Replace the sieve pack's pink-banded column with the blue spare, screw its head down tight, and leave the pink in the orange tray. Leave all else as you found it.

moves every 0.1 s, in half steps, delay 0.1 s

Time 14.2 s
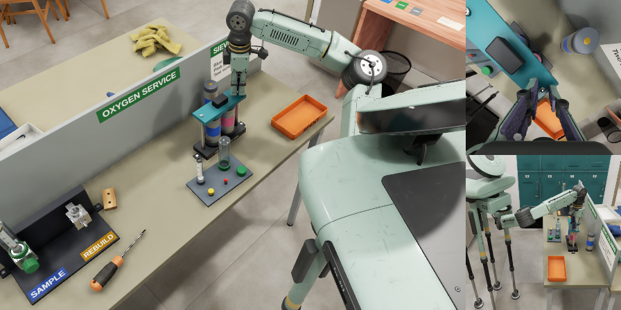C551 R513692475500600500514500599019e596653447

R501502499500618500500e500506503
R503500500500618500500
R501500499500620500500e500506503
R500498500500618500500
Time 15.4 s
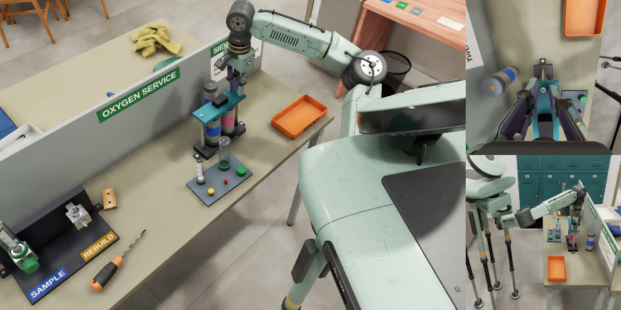C551 R513692474500600500548500412019e596652446

R500502500500590500500
R500502500500562500500
R500502500500532500500
hold
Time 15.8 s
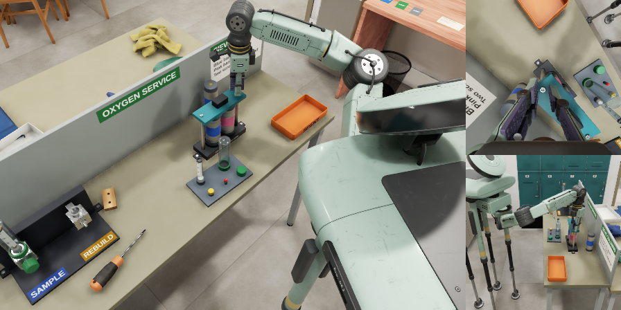C551 R513692474500600500503500400019e596652446

hold
R500502500500500500490
R500502500500500500491
R500502500500498500488
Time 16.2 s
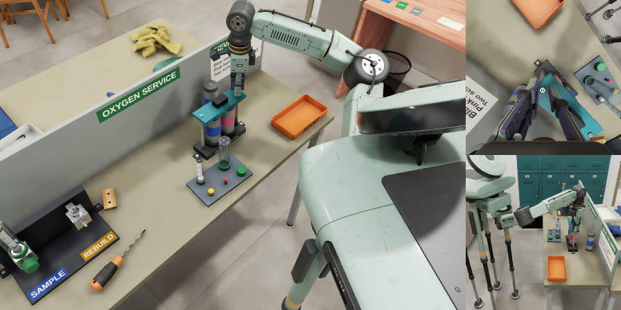C551 R513692474500600500502500400013e596652446

hold
hold
R500500500500500500500
hold
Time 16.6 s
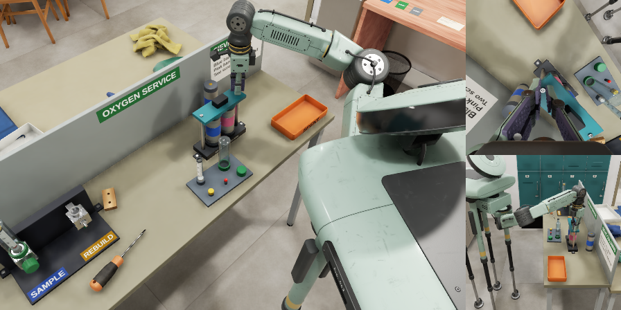C551 R513692474500600500503500400008e596652446

hold
hold
hold
R499500501500454500500
R501500501500408500500
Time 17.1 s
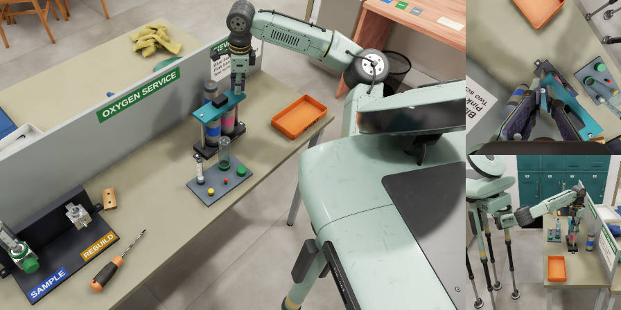C551 R513692474500600500512500401008e596653446

R501500501500382500500e496534518
R500500503500382500500
R500500503500380500500e495530514
R500500503500382500500
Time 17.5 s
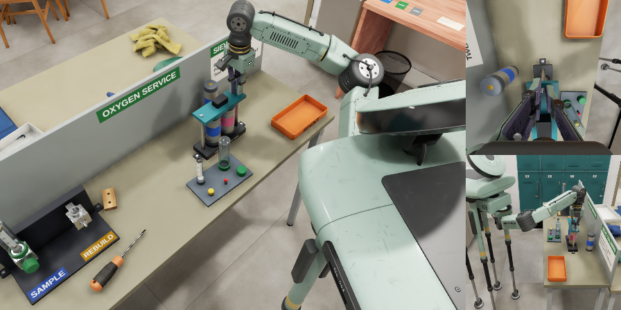C551 R513692474500600500582500443008e595660450

R500500503500384500500e493528513
R499500501500384500500e497506503
R499500501500382500500e500500500
R499500501500380500500e500502500
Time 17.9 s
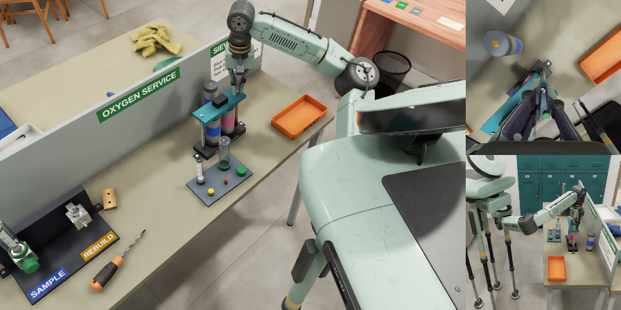C551 R513692475500600500598500520008e595663451

R499500501499380501500e500498500
R499500501500380500500e499502501
R499500501500384500500e500494497
R499500501500380500500e499498499
